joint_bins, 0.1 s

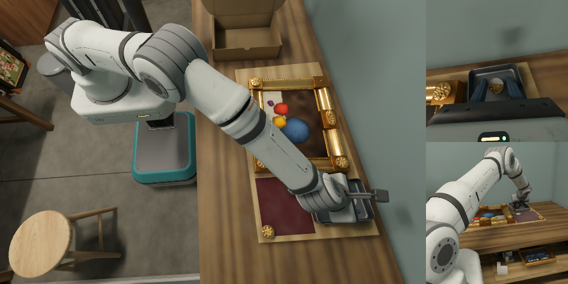R joints -52 65 60 58 27 101, 506 714 29, 6 71 -70, 100 -8 0, 42. Torso joints 508. Base. Camera 541 362 617, -39 -2 -92, 7 100 -6

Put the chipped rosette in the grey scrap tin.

130 121 135 129 128 129 117 128 128 128 128
